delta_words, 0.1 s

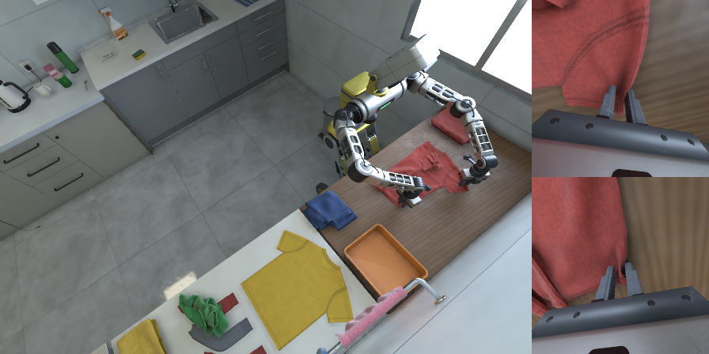R 541 1330 563, 0 100 0, 44 0 -90, 18. L 876 1331 658, 0 100 0, 100 0 -1, 18. Base. Camera 1345, -12 86 50, 99 14 0

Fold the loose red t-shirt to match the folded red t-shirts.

R left 1 down 4 away 1 close 6 L left 1 down 5 away 1 tipaway 0 close 6 B500500500
